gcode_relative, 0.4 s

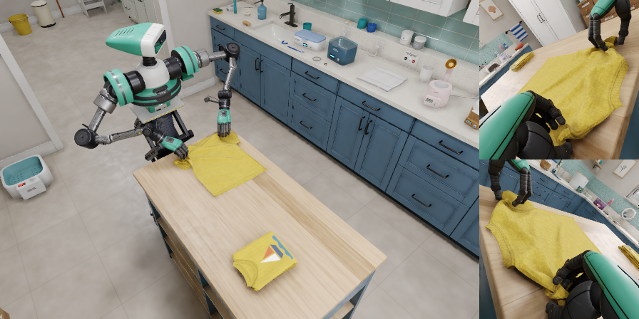R 399 -78 25, 12 17 -98, 76 61 20, 28, tips 15 25 124, 21 68 126, 4 68 125, -13 67 122, -28 70 109. L 396 183 30, 12 -18 -98, -78 59 -20, 28, tips 15 -25 124, 21 -68 125, 4 -68 125, -12 -68 122, -28 -69 109. Base. Camera 1639 -553 1200, -59 41 -69, 60 80 -5

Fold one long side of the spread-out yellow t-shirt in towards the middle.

T1 G91 G1 X-2.8 Y-0.9 Z11.0 A0.0 B0.0 C0.0 S44.3
T1 M100 (thumb) 0.0 -8.9 0.2
T1 M100 (index) 0.0 8.8 0.0
T1 M100 (middle) 0.0 9.1 0.0
T1 M100 (ring) 0.1 9.6 0.2
T1 M100 (little) 0.5 10.4 0.3
T2 G91 G1 X-2.6 Y1.2 Z10.2 A0.0 B0.0 C0.0 S44.7
T2 M100 (thumb) 0.0 9.0 0.0
T2 M100 (index) 0.0 -9.2 0.0
T2 M100 (middle) 0.0 -9.5 0.1
T2 M100 (ring) 0.3 -10.3 0.0
T2 M100 (little) 0.1 -9.9 -0.2
